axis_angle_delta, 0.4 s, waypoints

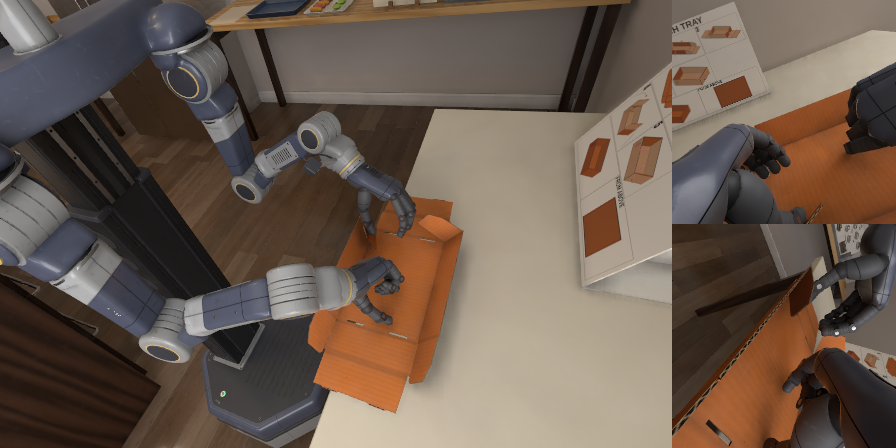R 524 -19 14, 51 3 -86, -4 100 1, 34, tips 11 12 124, 14 79 124, 6 44 73, -10 40 65, -21 40 58. L 481 117 53, 16 -34 -93, -99 -4 -16, 46, tips 15 -17 124, 21 -78 125, 4 -78 125, -12 -79 122, -27 -81 110. Base. Camera 661 -337 600, -38 59 -72, 91 36 -19

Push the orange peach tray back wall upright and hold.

right position: 0.0 0.0 -1.1; rotation: -0.51 0.84 -0.20 1.6; gripper: 4.1; thumb: 0.4 -0.4 0.0; index: 0.2 0.5 0.2; middle: 0.0 0.0 0.0; ring: 0.0 0.1 -0.1; little: 0.1 0.0 -0.1
left position: -1.3 -0.6 -0.5; rotation: -0.99 0.08 -0.07 0.1; gripper: 4.6; thumb: 0.1 0.0 0.0; index: 0.0 -0.1 0.0; middle: 0.0 0.0 0.0; ring: 0.0 0.0 0.0; little: 0.0 0.0 0.0
base: 0.0 0.0 0.0
